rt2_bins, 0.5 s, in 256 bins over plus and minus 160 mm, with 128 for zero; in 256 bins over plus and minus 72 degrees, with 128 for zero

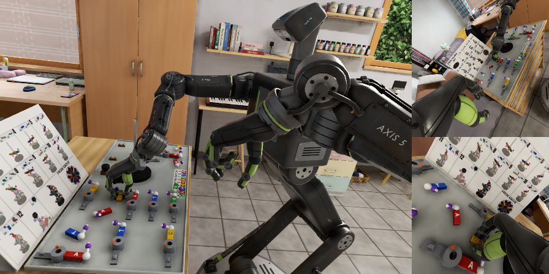R 554 -58 21, 0 0 -100, 96 -29 0, 11, tips 15 31 125, 23 57 125, 6 56 126, -10 40 62, -21 39 56. L 364 328 310, 0 0 -100, -70 71 -1, 31, tips 15 -24 125, 24 -70 126, 6 -70 125, -10 -40 66, -21 -39 59. Base. Camera 558 697 547, -32 -87 -37, -95 30 11

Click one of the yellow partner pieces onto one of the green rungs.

0 133 131 219 128 128 97 255 128 128 128 128 128 128 128 128 128 128 128 126 127 129 126 128 128 128 128 128 128 173 128 128 128 128 128 128 128 128 128 128 128 128 128 128 128 128 128 128
